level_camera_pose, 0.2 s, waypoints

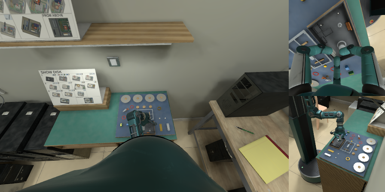R -8 806 302, -1 100 0, -84 -1 -54, 21, tips 0 -21 136, 14 8 136, -16 9 137. Base. Head 7 54. Camera 1730, 0 81 59, 100 0 0
R498702326499600500416499446021t500500500i500500500m500500500 B500500500 E500500

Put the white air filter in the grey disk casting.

R504702329500600500416500446019t500501499m501499499
